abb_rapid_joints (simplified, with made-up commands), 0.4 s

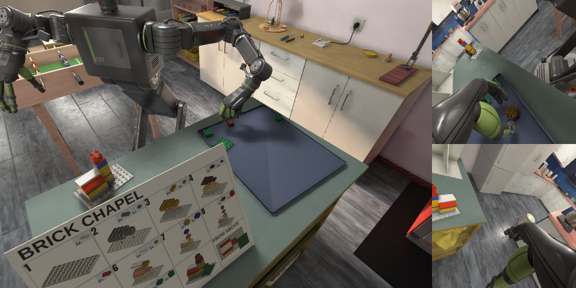R joints 109 47 -87 137 -105 92 -91, 378 -130 227, 0 0 -100, 100 0 0, 96, tips 15 -12 123, 21 106 124, 4 106 125, -13 107 122, -28 104 102. L joints 95 145 -106 114 118 -78 -91, 81 482 48, 0 0 -100, -59 81 0, 42, tips 15 -18 124, 24 -75 125, 6 -75 125, -9 -40 66, -21 -39 60. Torso joints 418. Base. Camera 859 588 626, -71 -16 -69, -22 98 1
T_ROB_R: MoveAbsJ [109.4,47.2,-87.0,136.7,-105.2,91.8,-91.0], v10, fine, tool0;
T_ROB_R: g_MoveTo 96.0;
T_ROB_R: Set_thumb [14.9,-12.0,123.1];
T_ROB_R: Set_index [21.1,105.6,124.2];
T_ROB_R: Set_middle [3.9,106.3,125.3];
T_ROB_R: Set_ring [-12.5,106.7,121.6];
T_ROB_R: Set_little [-28.2,104.4,102.2];
T_ROB_L: MoveAbsJ [94.9,145.4,-106.2,114.4,118.2,-77.7,-91.1], v10, fine, tool0;
T_ROB_L: g_MoveTo 42.1;
T_ROB_L: Set_thumb [15.1,-17.9,124.0];
T_ROB_L: Set_index [23.7,-74.8,125.1];
T_ROB_L: Set_middle [5.9,-75.3,124.7];
T_ROB_L: Set_ring [-9.4,-39.6,65.7];
T_ROB_L: Set_little [-20.9,-38.8,59.6];
Set_torso [418.5];
Set_base [0.0,0.0,0.0];

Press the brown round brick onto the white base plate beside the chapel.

T_ROB_R: MoveAbsJ [109.3,47.2,-87.1,136.8,-105.5,91.7,-90.9], v10, fine, tool0;
T_ROB_L: MoveAbsJ [92.7,143.5,-110.8,113.2,118.8,-72.4,-94.6], v60, fine, tool0;
T_ROB_L: g_MoveTo 34.1;
T_ROB_L: Set_thumb [15.2,-21.9,124.0];
T_ROB_L: Set_index [23.7,-72.3,125.1];
T_ROB_L: Set_middle [5.9,-72.9,124.7];
T_ROB_L: Set_ring [-9.5,-39.8,65.1];
T_ROB_L: Set_little [-20.7,-38.8,59.7];
Set_torso [419.7];
